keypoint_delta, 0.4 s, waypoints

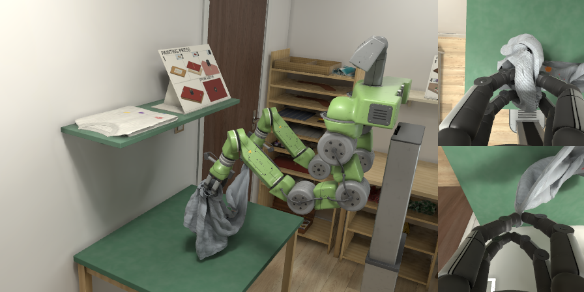R 163 714 1863, -35 92 19, -49 -1 -87, 0, tips 18 7 143, 18 22 144, -18 4 147, -18 -5 147. L 3 713 1510, -35 91 20, 49 0 87, 3, tips 18 31 146, 18 11 140, -18 10 141, -18 28 145. Base. Camera 1854, 2 33 94, 100 -5 0

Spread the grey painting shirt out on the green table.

R474499518500501499500501498t500522483i500462479m500458465r500542465 L477500516496499497500499505t500469488i500528475m500529475r500460482 B471507497
